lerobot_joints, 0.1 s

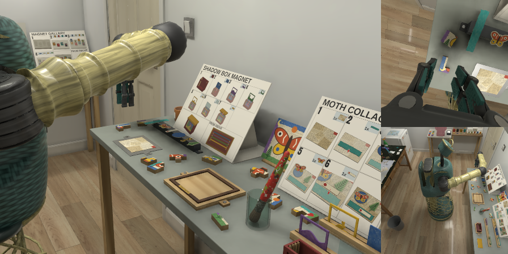R joints 101 -15 79 70 105 81 -91, 648 413 920, -1 0 -100, -10 -99 0, 46. Torso joints 583. Camera -67 -1032 1355, 56 76 -33, 81 -59 1
{"j1.pos": 100.7, "j2.pos": -14.7, "j3.pos": 79.4, "j4.pos": 70.3, "j5.pos": 105.2, "j6.pos": 81.2, "j7.pos": -91.3, "grip.pos": 41, "t1.pos": 583.1}

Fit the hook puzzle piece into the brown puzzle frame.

{"j1.pos": 98.4, "j2.pos": -15.2, "j3.pos": 77.3, "j4.pos": 69.3, "j5.pos": 103.2, "j6.pos": 79.1, "j7.pos": -91.2, "grip.pos": 41, "t1.pos": 583.2}
